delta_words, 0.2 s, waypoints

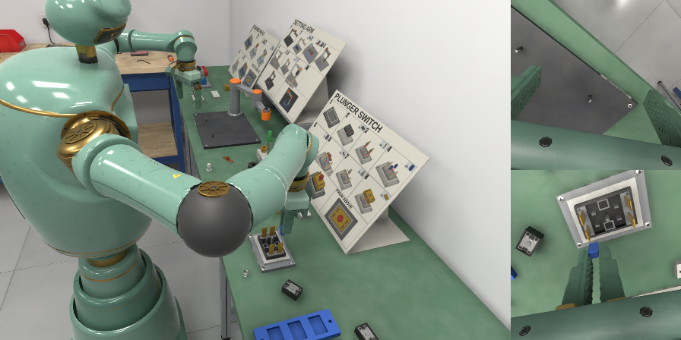R 92 536 572, 0 100 -1, -20 1 98, 9. L -233 510 1227, 1 100 0, -69 0 73, 110. Base. Camera 1537, 2 56 83, 100 -4 0

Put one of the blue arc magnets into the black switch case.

R left 5 down 12 away 20 tipaway 1 ccw 4 close 9 L right 0 tipaway 0 B500500500
